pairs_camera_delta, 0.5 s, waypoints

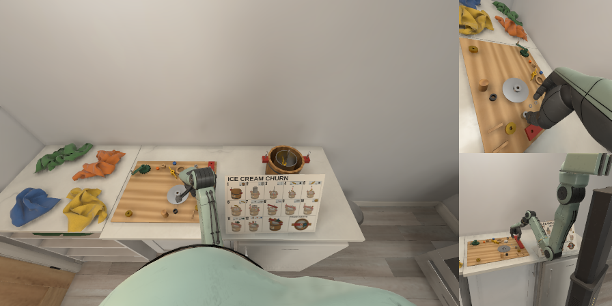R -182 172 824, -2 67 75, -59 -61 53, 20, tips 19 29 148, 20 84 150, 8 52 89, -13 49 79. Base. Head -25 49. Camera 872, 0 -66 -75

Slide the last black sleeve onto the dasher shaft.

position x=-85 y=+68 z=+3 rotation rx=+0.7 ry=-7.9 rz=-10.1 grip=-1 thumb thumb_x=+0 thumb_y=+0 thumb_z=+0 index index_x=+0 index_y=-1 index_z=+0 middle middle_x=+0 middle_y=+0 middle_z=+0 ring ring_x=+0 ring_y=+0 ring_z=+0 | base forward=+0 left=+0 turn_left=+0.0 | head pan=+0.1 tilt=+0.0
